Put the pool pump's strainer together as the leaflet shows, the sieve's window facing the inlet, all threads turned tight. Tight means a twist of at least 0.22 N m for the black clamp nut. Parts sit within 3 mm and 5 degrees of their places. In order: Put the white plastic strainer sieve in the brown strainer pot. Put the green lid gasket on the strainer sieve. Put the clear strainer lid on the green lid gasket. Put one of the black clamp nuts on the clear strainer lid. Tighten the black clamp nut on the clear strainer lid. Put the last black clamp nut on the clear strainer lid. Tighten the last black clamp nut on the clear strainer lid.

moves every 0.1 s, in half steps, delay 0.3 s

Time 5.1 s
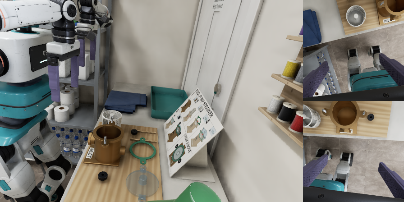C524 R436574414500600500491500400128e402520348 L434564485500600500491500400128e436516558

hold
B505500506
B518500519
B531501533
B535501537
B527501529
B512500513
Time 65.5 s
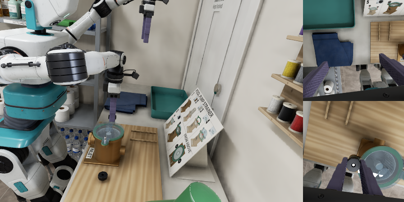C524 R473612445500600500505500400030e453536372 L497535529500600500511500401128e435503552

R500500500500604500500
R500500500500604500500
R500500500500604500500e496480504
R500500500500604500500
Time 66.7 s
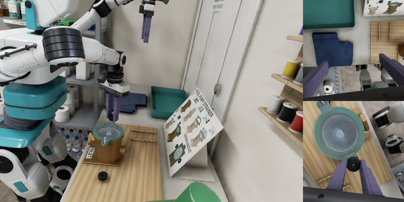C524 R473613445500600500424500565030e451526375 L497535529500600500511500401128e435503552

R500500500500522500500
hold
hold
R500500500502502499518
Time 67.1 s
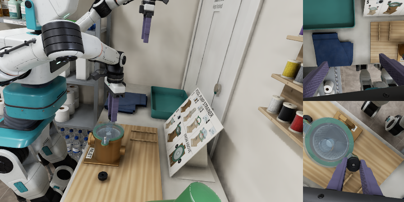C524 R473613445500600500455500589030e450523377 L497535529500600500511500401128e435503552

hold
R500500500500502500500
hold
hold
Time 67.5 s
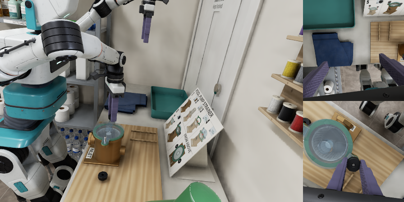C524 R473613445500600500458500591030e450523376 L497535529500600500511500401128e435503552

hold
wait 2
R500470487500490500500
R501444466500480500500
R501452435500472500500
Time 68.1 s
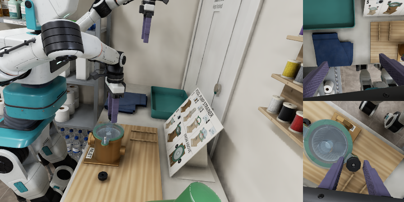C524 R473613445500600500459500591048e450523376 L497535529500600500511500401128e435503552

R502474410500466500508
R503488398500464500500e449520420
R503492398500462500500e446522426
R503494398498462501500
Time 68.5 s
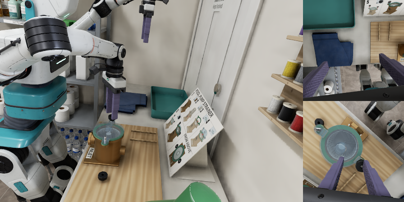C524 R473604434501600500444500583048e445522369 L497535529500600500511500401128e435503552

R503498398498462501500
R503510398498464501500
R504526404498464501500
R502554428497462499500
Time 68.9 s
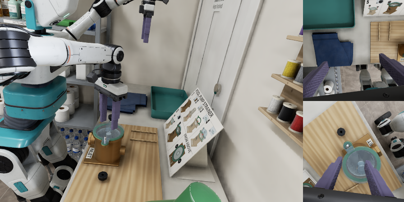C524 R474602412500600501423500564056e433527351 L497535529500600500511500401128e435503552

R502580454497462499500e484534481
R503596479497462499500e501528493
R501600493498464501500e514526502
R500592500500466500500
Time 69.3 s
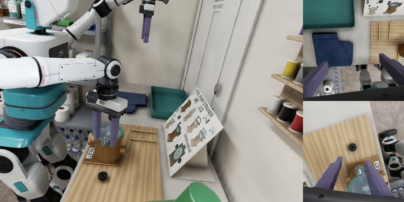C524 R474611394500600501408500540056e422537340 L497535529500600500511500401128e435503552

R500578500501472497500
R500546500499484498500
R500514500500494500500
hold
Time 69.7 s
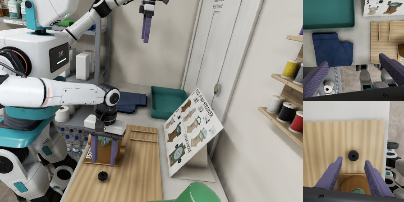C524 R475631393500600500401500515056e424543340 L497535529500600500511500401128e435503552

hold
R501520502
R501542502500502500500
R501546502e510526502
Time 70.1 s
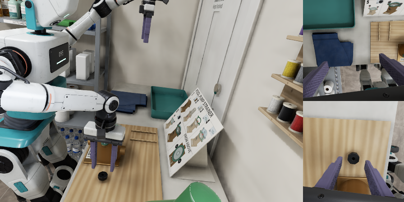C524 R475635392500600500400500510056e425545340 L497535529500600500511500401128e435503552

R500538500
R499526498
R500516500
R501508502
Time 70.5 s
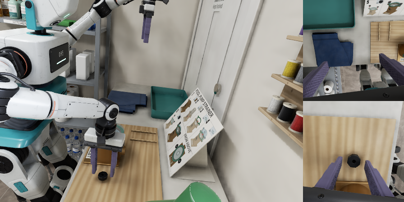C524 R475643393500600500401500511056e427548341 L497535529500600500511500401128e435503552

hold
hold
R500500500500500500464
hold
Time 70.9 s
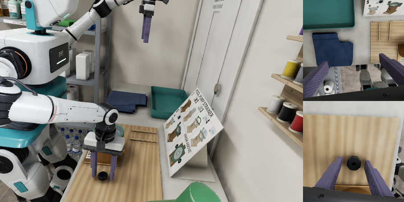C524 R475646393500600500401500511056e428550341 L497535529500600500511500401128e435503552

hold
hold
hold
hold
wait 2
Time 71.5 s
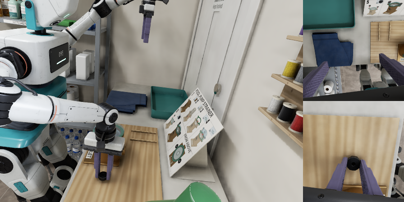C524 R475646393500600500401500511030e428550341 L497535529500600500511500401128e435503552

R499466498500490500500
R499432498500480500500
R498416501500472500500
R498414501500466500500
R500414500500464500500
R500414500498464501500e492468502
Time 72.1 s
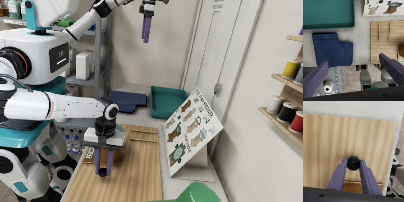C524 R475639393500600500400500503030e426548340 L497535529500600500511500401128e435503552

R500414504498464501500
R499416512500464500500
R495426527501464502500
R493440544499464503500
